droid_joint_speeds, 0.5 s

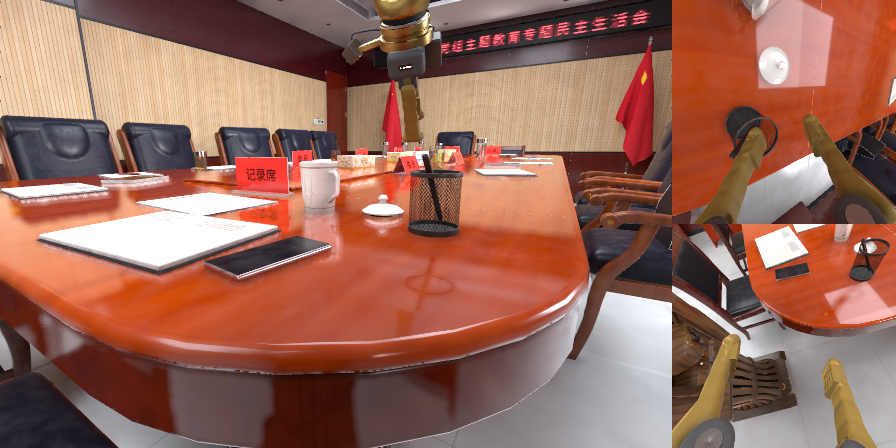R joints 120 59 86 124 132 55 4, 359 -91 219, 5 73 -68, 85 -39 -35, 100. L joints 134 1 3 61 -13 -39 -64, 700 250 176, 56 9 -83, 78 27 56, 48. Torso joints 225. Camera 164 51 141, 82 53 -23, 54 -84 -1

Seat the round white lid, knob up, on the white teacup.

[0.00, 0.00, 0.00, 0.00, 0.00, 0.00, 0.00, 0.00, -0.10, 0.12, 0.09, 0.00, -0.41, 0.19, -0.93, 0.52, 0.000]
